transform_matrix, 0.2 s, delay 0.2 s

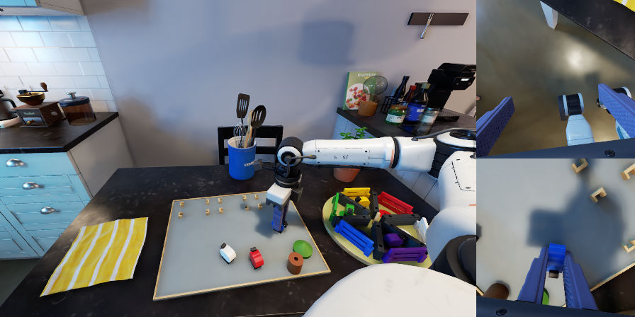R 362 -438 36, 0 0 -100, 21 -98 0, 21. L 396 194 200, 0 0 -100, 0 -100 0, 128. Base. Head -42 31. Camera 137 -60 526, 64 -57 -51, -67 -74 0
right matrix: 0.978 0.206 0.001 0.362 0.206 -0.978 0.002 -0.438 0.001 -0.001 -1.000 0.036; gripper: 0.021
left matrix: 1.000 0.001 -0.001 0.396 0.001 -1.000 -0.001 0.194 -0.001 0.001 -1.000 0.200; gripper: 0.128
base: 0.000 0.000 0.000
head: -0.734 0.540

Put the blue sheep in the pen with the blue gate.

right matrix: 0.985 0.173 0.003 0.340 0.173 -0.985 0.000 -0.457 0.003 0.000 -1.000 0.081; gripper: 0.000
